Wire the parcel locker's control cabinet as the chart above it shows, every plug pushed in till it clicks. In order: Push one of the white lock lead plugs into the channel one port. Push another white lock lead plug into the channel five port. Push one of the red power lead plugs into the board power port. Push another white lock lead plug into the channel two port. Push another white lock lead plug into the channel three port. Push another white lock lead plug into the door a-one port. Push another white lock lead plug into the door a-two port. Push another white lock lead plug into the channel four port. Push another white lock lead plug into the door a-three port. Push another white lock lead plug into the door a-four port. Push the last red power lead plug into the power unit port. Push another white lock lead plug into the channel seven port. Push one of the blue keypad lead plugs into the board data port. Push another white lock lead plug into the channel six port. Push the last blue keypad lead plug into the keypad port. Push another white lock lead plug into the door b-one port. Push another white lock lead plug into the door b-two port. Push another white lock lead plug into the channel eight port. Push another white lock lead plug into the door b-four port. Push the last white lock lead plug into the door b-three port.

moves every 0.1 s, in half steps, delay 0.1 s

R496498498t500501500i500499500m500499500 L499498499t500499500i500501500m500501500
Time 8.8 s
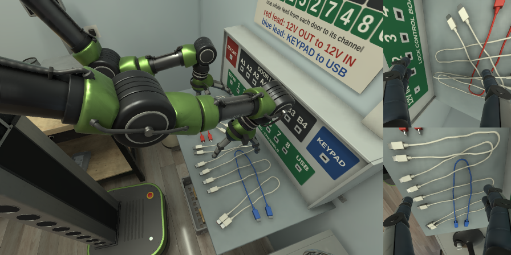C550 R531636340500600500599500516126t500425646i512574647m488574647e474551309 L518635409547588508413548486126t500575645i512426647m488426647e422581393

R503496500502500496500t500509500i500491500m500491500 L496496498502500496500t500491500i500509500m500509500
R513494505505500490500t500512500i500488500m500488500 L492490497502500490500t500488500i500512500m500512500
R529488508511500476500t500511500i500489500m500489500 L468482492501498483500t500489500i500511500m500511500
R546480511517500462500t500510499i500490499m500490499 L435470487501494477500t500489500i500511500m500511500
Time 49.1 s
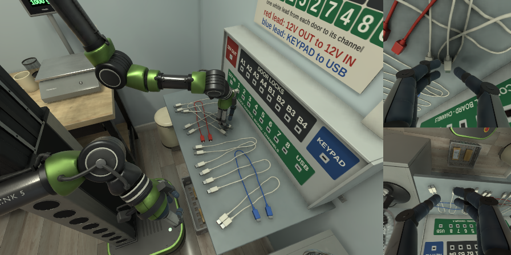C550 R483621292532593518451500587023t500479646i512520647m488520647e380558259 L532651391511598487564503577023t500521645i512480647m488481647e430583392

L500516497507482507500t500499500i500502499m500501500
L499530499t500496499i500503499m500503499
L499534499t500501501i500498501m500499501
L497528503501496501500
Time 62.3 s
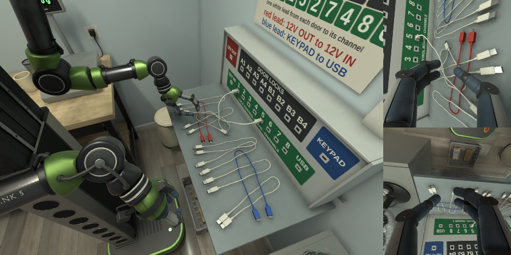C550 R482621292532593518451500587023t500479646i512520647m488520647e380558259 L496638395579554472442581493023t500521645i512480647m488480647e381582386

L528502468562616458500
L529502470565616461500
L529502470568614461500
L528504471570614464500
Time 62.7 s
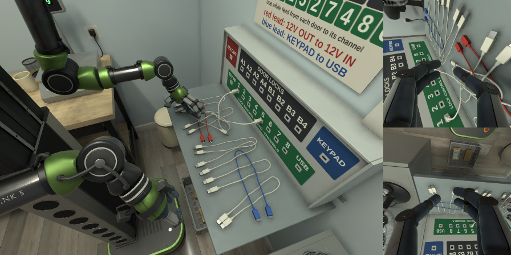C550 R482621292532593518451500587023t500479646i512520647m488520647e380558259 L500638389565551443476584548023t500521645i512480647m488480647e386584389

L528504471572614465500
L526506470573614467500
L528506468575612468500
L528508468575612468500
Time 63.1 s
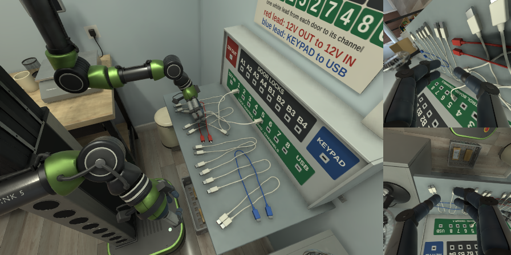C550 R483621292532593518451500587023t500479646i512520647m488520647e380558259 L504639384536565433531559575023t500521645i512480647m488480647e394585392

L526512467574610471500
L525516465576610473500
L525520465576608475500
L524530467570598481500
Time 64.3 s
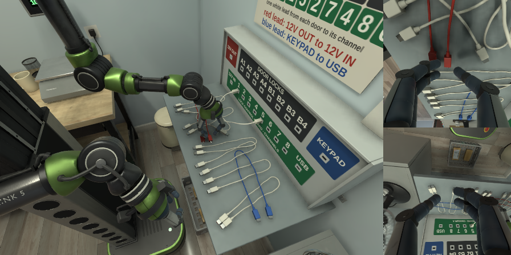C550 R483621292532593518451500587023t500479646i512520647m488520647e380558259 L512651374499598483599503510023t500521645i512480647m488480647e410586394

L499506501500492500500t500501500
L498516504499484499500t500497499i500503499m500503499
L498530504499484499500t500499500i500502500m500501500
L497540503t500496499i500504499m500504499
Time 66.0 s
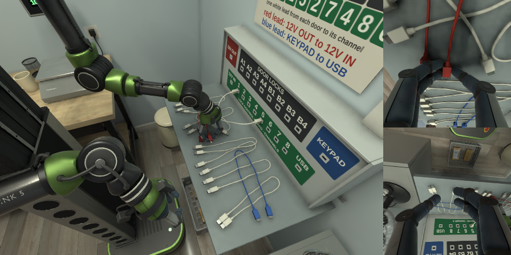C550 R482621292532593518451500587023t500479646i512520647m488520647e380558259 L512658374500598482598503518014t500516646i512485646m488485647e411586393

Lt500495498i500503499m500505498
Lt500488495i500507497m500510496
Lt500482492i500512495m500514494
Lt500483492m500514494
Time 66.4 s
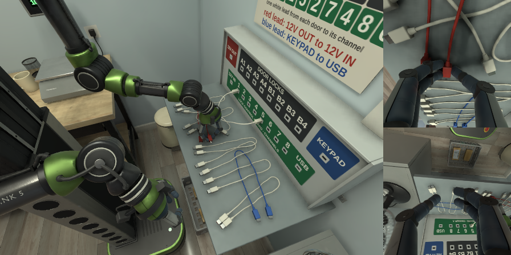C550 R482621292532593518451500587023t500479646i512520647m488520647e380558259 L512658374500598482598503519011t500514645i512486646m488486647e411586393

hold
Lt500485493
L499504501
hold
L500498503
L500486506499500496500
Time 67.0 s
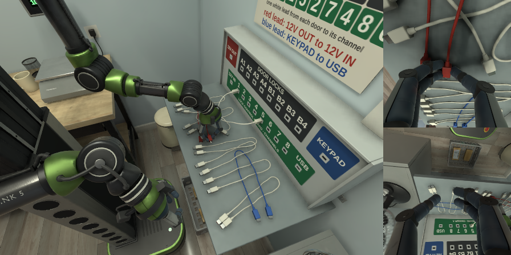C550 R482621292532593518451500587023t500479646i512520647m488520647e380558259 L512658374500598482598503519010t500513645i512486646m488486647e411586393

L498472518499494493500
L500454544497480491500t500489496i500510497m500511496
L502444575495458494500t500490496i500509497m500510496
L506438612489430500500
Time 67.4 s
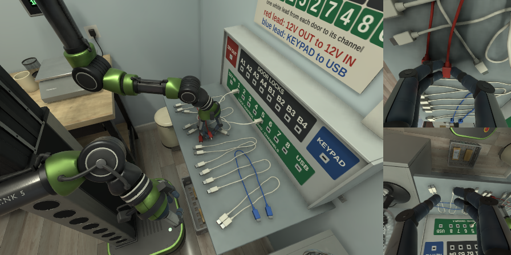C550 R483621292532593518451500587023t500479646i512520647m488520647e380558259 L512653380505598481596500527011t500514645i512485646m488486647e407586394

L511442640486404505500
L518450659484386507500t500488495i500510496m500512495
L523458668487374507500t500486494i500511496m500513495
L529464671490370504500t500485493i500513495m500514494
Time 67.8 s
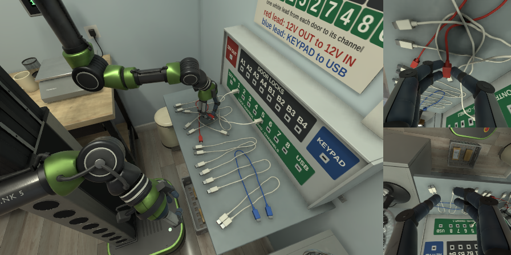C550 R483621292532593518451500587023t500479646i512520647m488520647e380558259 L515644402514596478568507573011t500514645i512486646m488486647e409586394

L539468672496368501500
L551472671501372501500
L562478662506384503500
L572484641507408504500
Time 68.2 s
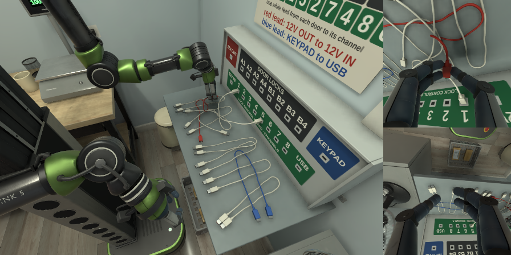C550 R483621292532593518451500587023t500479646i512520647m488520647e380558259 L521641425524596487514510599010t500513645i512486646m488486646e418585397

L574488611507436507500
L566492576505464509500
L548494543503482509500
L526496522t500487494i500512495m500513495
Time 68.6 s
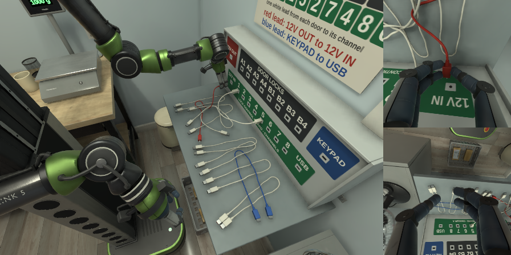C550 R483621292532593518451500587023t500479646i512520647m488520647e380558259 L533639443523597498478507597010t500513645i512486646m488486646e441578404

Lt500490496i500509496m500510496
L501498501
hold
Li500509497
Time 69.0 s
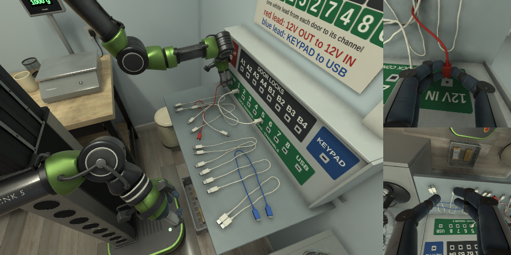C550 R483621292532593518451500587023t500479646i512520647m488520647e380558258 L534639444522598498477507597011t500514645i512485646m488486647e444577405

hold
hold
L499498501
L501496504499500501500
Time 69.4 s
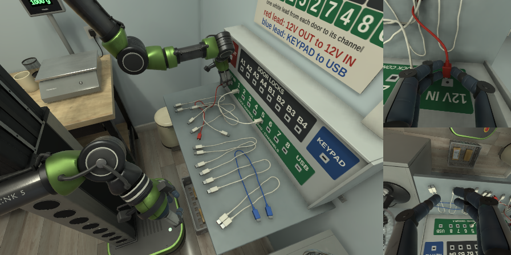C550 R483621292532593518451500587023t500479646i512520647m488520647e380558259 L535639444522598498477507597011t500514645i512485646m488486647e444577405

L507494507496500504500
L511494509
L511496506
L510500505
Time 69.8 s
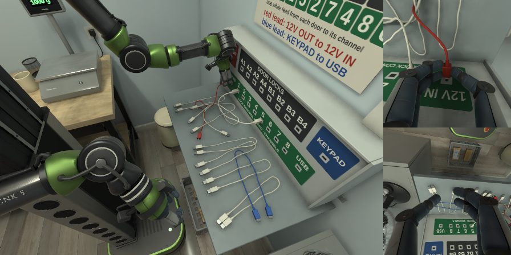C550 R483621292532593518451500587023t500479646i512520647m488520647e380558259 L536639445520598497477508597011t500514645i512485646m488486647e447576406

L508498503
L508498503
L507498502
hold
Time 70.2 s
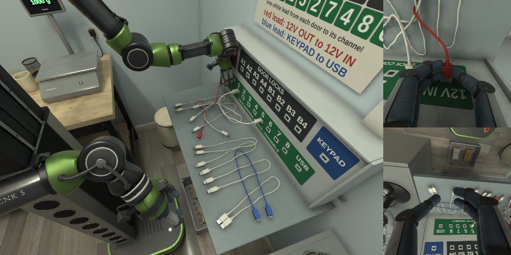C550 R483621292532593518451500587023t500479646i512520647m488520647e380558259 L537639446520598496477508597011t500514645i512485646m488486646e448575406

L504498502t500489496i500511496m500511496
Lt500487495i500513495m500512495
Lt500485494i500514495m500514495
hold
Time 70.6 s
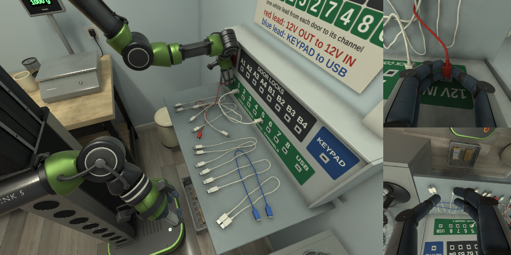C550 R483621292532593518451500587023t500479646i512520647m488520647e380558259 L538639446519598496476508597010t500514645i512486646m488486646e449575407

hold
L504498502t500478489i500519491m500520491
Lt500473485i500523488m500524488
L511498503
L518498505t500473485
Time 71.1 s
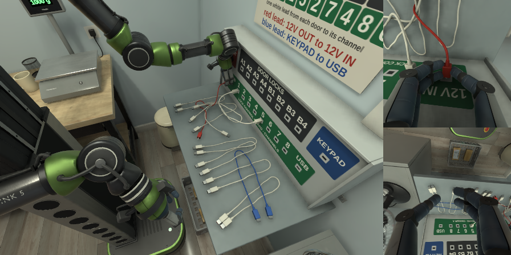C550 R483621292532593518451500587023t500479646i512520647m488520647e380558259 L538639446519598496476508597009t500513644i512486646m488487646e449575407

L525498506
L528498509500500497500
L527498508
Lt500472484i500522490
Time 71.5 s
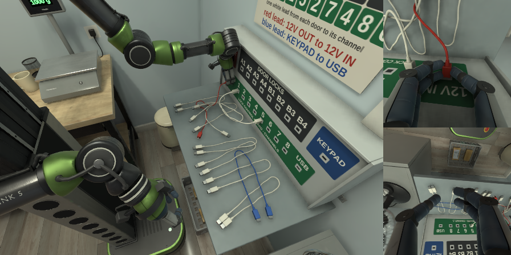C550 R482621292532593518451500587023t500479646i512520647m488520647e380558259 L539639446519598496476508597009t500513644i512486646m488487646e451573408

L510496505
L500496500
L497496500
hold
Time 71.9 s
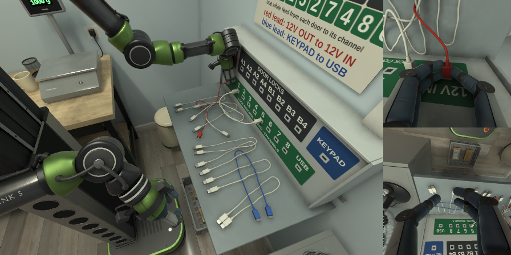C550 R482621292532593518451500587023t500479646i512520647m488520647e380558259 L539639446520598496477509597009t500513644i512486646m488487646e451573407

hold
hold
hold
L499498499t500485493i500512495m500512495
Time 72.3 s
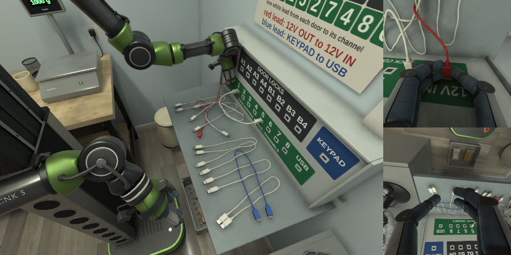C550 R483621292532593518451500587023t500479646i512520647m488520647e380558259 L539639446520598496477509597009t500513644i512486646m488487646e450574407

L496496498t500499500i500501500m500501500
L492486497502500493500t500502500i500499500m500499500
L483472494502498484500t500503500i500498500m500498500
L461456485500488467500t500503499i500497499m500497499
L437444474494472450500
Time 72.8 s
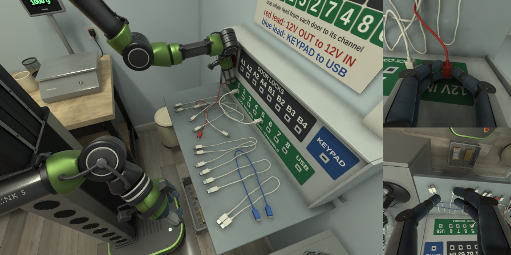C550 R483621292532593518451500587023t500479646i512520647m488520647e380558259 L539637446523597497477509597014t500516645i512484646m488485647e447575406

L423448465479446437500t500503500i500498500m500496500
L422458461463424428500t500503501i500498501
L426472460448406428500
L433482458438398432500t500502501
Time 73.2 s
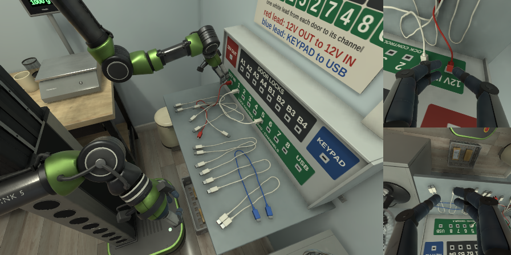C550 R482621292532593518451500587023t500479646i512520647m488520647e380558258 L530629442551586498460525588020t500519644i512482646m488482646e426583401

L439488456431392438500
L442492456427390445500
L445494453422388455500m500499500
L448498453421388462500
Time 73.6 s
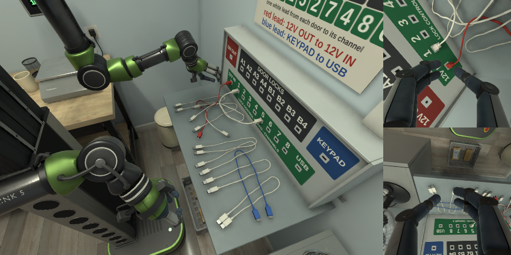C550 R483621292532593518451500587023t500479646i512520647m488520647e380558259 L521626435577564510439567541022t500520645i512481646m488481646e407586395

L451500450419388472500
L452502449416388480500
L455504449413388489500
L455510446412388497500
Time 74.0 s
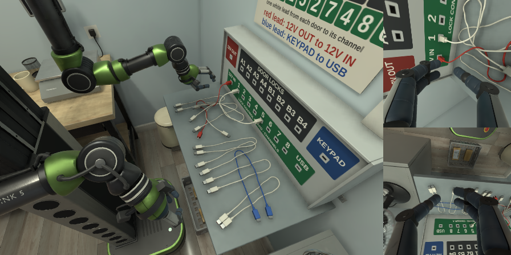C550 R483621292532593518451500587023t500479646i512520647m488520647e380558259 L512626427573560533452580463023t500521645i512481646m488480646e396585392

L458512446412388506500
L459516445412390514500
L462522445411392526500
L463530447413394536500
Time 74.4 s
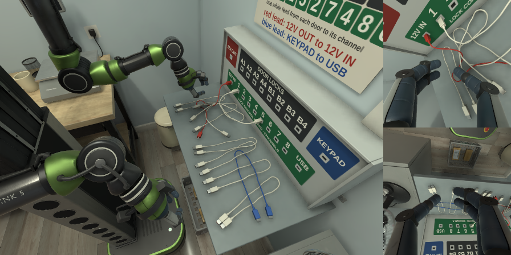C550 R483621292532593518451500587023t500479646i512520647m488520647e380558259 L506628420552576539485553417023t500521645i512481646m488480646e396585392

L465546445414398548500
L465564445419408560500
L473582451434430562500
L480592461453454558500
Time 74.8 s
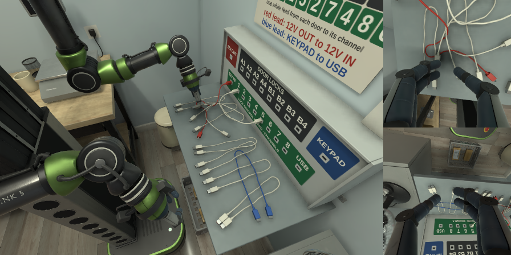C550 R483621292532593518451500587023t500479646i512520647m488520647e380558259 L499635411515597517530512405023t500521645i512481646m488480646e403586393

L487584474470476544500
L492564486484490529500
L496538493
L497518497498500507500
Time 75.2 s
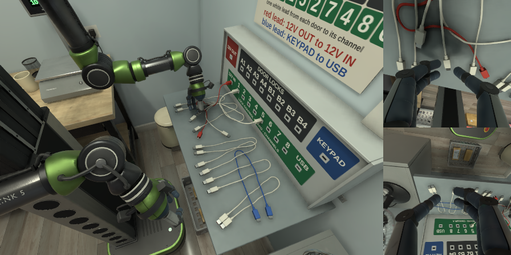C550 R483621292532593518451500587023t500479646i512520647m488520647e380558259 L496648405487599496546503411023t500521645i512481646m488480646e414585397

L497506500500500503500
hold
hold
hold
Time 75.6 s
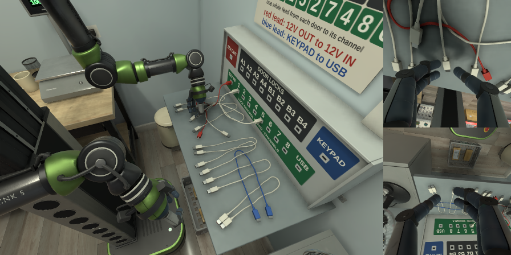C550 R483621292532593518451500587023t500479646i512520647m488520647e380558259 L496651405483598495547504412023t500521645i512481646m488480646e415585397

L496500498502494496500
L493502498504488493500t500497499i500503499m500503499
L489504497507480487500t500499500i500501500m500502500
L490504498509474483500t500496499i500503499m500503499
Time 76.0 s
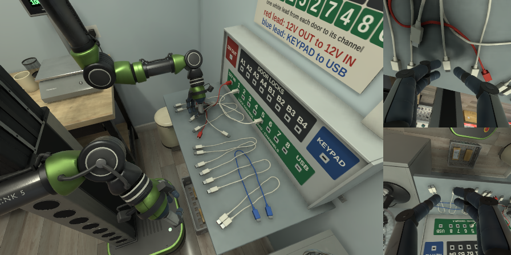C550 R483621292532593518451500587023t500479646i512520647m488520647e380558259 L495651405485599496550504413021t500520645i512482646m488481646e414585397

L489510497510472482500t500491497i500507498m500506498
L493514498510472482500t500501500i500499500m500499500
L494526500507480487500t500503501i500498501m500499501
L499532501
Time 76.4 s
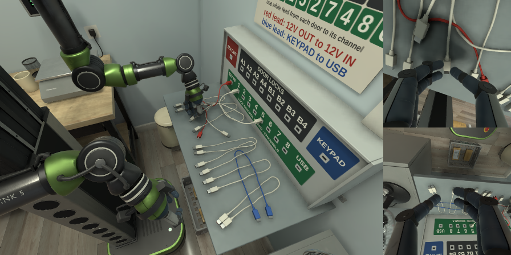C550 R483621292532593518451500587023t500479646i512520647m488520647e380558259 L494653405495600500562503422014t500515644i512485645m488484645e406586394

L501532501
L503524503
L501514501
hold
